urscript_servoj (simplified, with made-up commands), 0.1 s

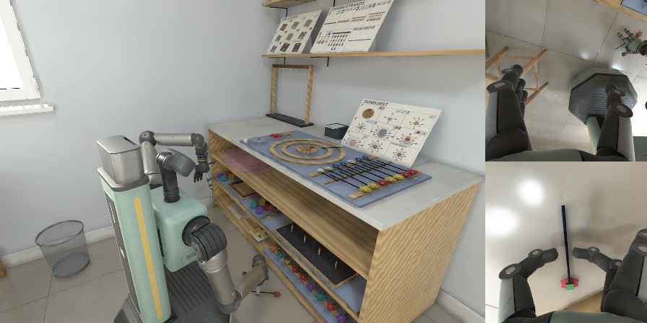R joints 6 5 -16 79 -40 -78 15, 454 -114 22, 4 4 -100, 76 65 5, 20, tips 0 -21 129, 23 103 129, 0 16 131, -23 100 131. L joints 161 52 -139 121 -84 39 -127, 410 330 585, 0 0 -100, 0 -100 0, 126, tips 0 76 145, 23 -74 147, 0 -74 147, -23 -74 147. Torso joints 158. Base. Camera -323 -897 1308, 60 70 -38, 76 -65 -2
right: servoj([0.1017, 0.0821, -0.2858, 1.3814, -0.6926, -1.3621, 0.2555])
right: rq_move(215)
right: set_thumb([0.000, -0.021, 0.129])
right: set_index([0.023, 0.103, 0.129])
right: set_middle([0.000, 0.016, 0.131])
right: set_ring([-0.023, 0.100, 0.131])
left: servoj([2.8137, 0.9062, -2.4182, 2.1079, -1.4648, 0.6815, -2.2164])
left: rq_move(0)
left: set_thumb([0.000, 0.076, 0.145])
left: set_index([0.023, -0.074, 0.147])
left: set_middle([0.000, -0.074, 0.147])
left: set_ring([-0.023, -0.074, 0.147])
set_torso([0.158])
set_base([0.000, 0.000, 0.0000])

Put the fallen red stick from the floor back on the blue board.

right: servoj([0.1042, 0.0853, -0.2923, 1.3740, -0.6871, -1.3545, 0.2555])
right: rq_move(219)
right: set_thumb([0.000, -0.020, 0.128])
right: set_middle([0.000, 0.013, 0.129])
right: set_ring([-0.023, 0.102, 0.130])
set_base([0.000, 0.000, 0.0001])
